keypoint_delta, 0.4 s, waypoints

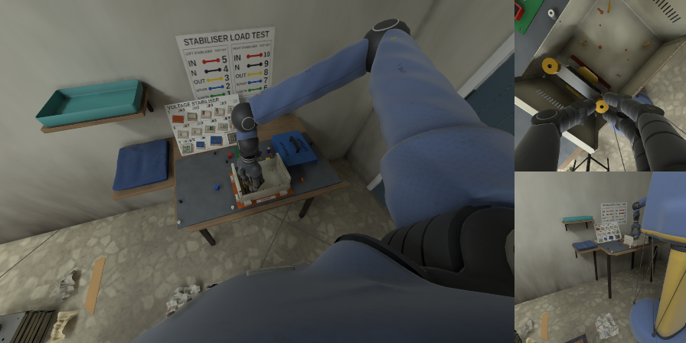R -33 683 445, 0 100 0, 81 0 -59, 11, tips 0 -18 176, 15 14 178, -15 15 178. Base. Head -17 53. Camera 1582, 0 80 60, 100 0 0

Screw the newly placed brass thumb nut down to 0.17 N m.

R502500503522500501478500495t500519492i500485494m500484493
